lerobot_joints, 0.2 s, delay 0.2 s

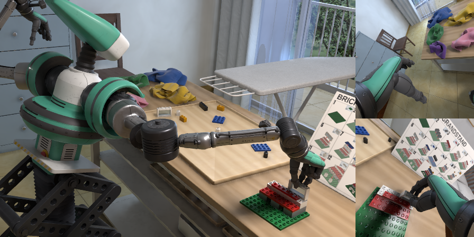R joints 96 112 -72 71 113 -65 -33, 357 -739 89, 3 1 -100, 98 -18 3, 10, tips 15 33 124, 24 58 125, 6 59 124, -10 43 56, -22 41 51. L joints 115 132 -32 123 111 -110 21, 196 471 289, -2 0 -100, -90 -43 2, 96, tips 15 12 123, 21 -106 124, 4 -106 125, -13 -107 122, -28 -104 102. Torso joints 112. Base. Camera -658 -1230 719, 66 65 -39, 72 -70 5
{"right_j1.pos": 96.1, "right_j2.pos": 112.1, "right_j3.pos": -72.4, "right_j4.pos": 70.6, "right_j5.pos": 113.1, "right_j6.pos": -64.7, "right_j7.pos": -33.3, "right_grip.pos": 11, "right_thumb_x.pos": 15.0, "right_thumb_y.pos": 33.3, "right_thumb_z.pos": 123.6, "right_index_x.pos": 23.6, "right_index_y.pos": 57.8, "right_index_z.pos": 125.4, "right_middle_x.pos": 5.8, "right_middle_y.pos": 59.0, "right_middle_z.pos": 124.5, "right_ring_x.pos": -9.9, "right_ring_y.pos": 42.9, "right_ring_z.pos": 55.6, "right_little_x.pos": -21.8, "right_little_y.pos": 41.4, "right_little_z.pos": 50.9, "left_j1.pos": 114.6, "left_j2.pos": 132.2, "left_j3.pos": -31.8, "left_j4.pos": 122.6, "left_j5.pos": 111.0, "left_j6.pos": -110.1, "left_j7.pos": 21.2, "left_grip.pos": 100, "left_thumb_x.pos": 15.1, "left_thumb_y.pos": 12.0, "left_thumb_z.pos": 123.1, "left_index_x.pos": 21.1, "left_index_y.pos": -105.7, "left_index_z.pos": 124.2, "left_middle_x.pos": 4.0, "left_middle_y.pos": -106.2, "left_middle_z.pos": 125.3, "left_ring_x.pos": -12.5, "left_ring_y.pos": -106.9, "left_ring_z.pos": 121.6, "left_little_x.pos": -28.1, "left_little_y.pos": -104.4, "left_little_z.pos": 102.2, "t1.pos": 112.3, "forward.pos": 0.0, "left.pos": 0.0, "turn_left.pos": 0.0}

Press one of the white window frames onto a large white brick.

{"right_j1.pos": 96.4, "right_j2.pos": 112.2, "right_j3.pos": -74.7, "right_j4.pos": 70.7, "right_j5.pos": 114.0, "right_j6.pos": -63.1, "right_j7.pos": -34.1, "right_grip.pos": 0, "right_thumb_x.pos": 18.8, "right_thumb_y.pos": 58.5, "right_thumb_z.pos": 113.7, "right_index_x.pos": 21.4, "right_index_y.pos": 44.4, "right_index_z.pos": 120.3, "right_middle_x.pos": 5.2, "right_middle_y.pos": 48.6, "right_middle_z.pos": 120.0, "right_ring_x.pos": -10.1, "right_ring_y.pos": 42.3, "right_ring_z.pos": 55.9, "right_little_x.pos": -21.4, "right_little_y.pos": 41.4, "right_little_z.pos": 51.0, "left_j1.pos": 114.3, "left_j2.pos": 132.0, "left_j3.pos": -31.4, "left_j4.pos": 122.6, "left_j5.pos": 111.1, "left_j6.pos": -110.2, "left_j7.pos": 21.5, "left_grip.pos": 100, "left_thumb_x.pos": 15.1, "left_thumb_y.pos": 12.0, "left_thumb_z.pos": 123.1, "left_index_x.pos": 21.1, "left_index_y.pos": -105.7, "left_index_z.pos": 124.2, "left_middle_x.pos": 4.0, "left_middle_y.pos": -106.2, "left_middle_z.pos": 125.3, "left_ring_x.pos": -12.5, "left_ring_y.pos": -106.9, "left_ring_z.pos": 121.6, "left_little_x.pos": -28.1, "left_little_y.pos": -104.4, "left_little_z.pos": 102.2, "t1.pos": 112.0, "forward.pos": 0.0, "left.pos": 0.1, "turn_left.pos": 0.0}
